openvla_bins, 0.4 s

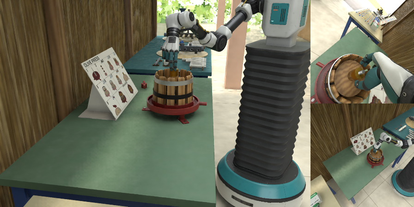R 89 -176 1364, -1 93 36, -17 36 -92, 56, tips 15 11 124, 24 82 126, 7 82 126, -10 40 66, -21 40 59. Base. Camera 560, 0 -93 -36

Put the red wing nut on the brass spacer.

126 84 117 128 133 130 136 128 130 128 129 126 128 128 125 128 129 128 128 128 128 128 128 128 128
